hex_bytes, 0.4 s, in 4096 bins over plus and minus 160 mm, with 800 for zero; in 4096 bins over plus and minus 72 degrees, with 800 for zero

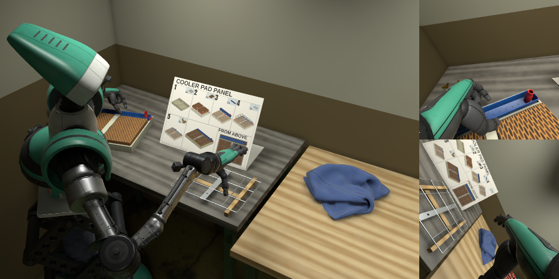R 71 892 1122, 49 86 12, 28 -28 92, 96, tips 15 -33 109, 21 127 110, 4 128 111, -12 128 107, -30 122 87. L -419 1032 1810, 45 88 -15, -26 -3 -96, 28, tips 15 -16 124, 14 -73 126, 6 -45 63, -10 -43 56, -22 -42 51. Base. Camera 1923, 0 56 83, 100 1 0

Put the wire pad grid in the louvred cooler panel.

80080080080080080000080080080080080080080080080080080080080080080091C8125E4800800800C287FF7BD80080080080080080887B80281F85280181483B800800800
